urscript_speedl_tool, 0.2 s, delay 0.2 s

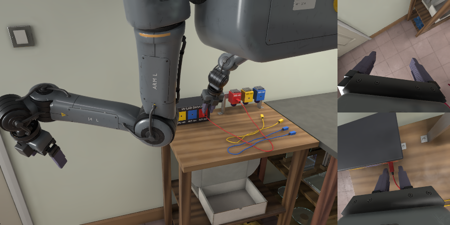R 178 578 1168, -15 92 36, 97 6 25, 27. L -369 460 640, 2 91 42, 91 16 -38, 94. Base. Camera 663, -1 45 89, 100 2 0

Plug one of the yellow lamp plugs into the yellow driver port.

speedl(in_tool([0.012, 0.206, -0.127, -0.16, 0.11, 0.28]), a=5) # right
rq_move(181) # right
speedl(in_tool([0.000, 0.000, 0.000, 0.00, 0.00, 0.00]), a=5) # left
rq_move(0) # left
set_base([0.000, 0.000, 0.00])
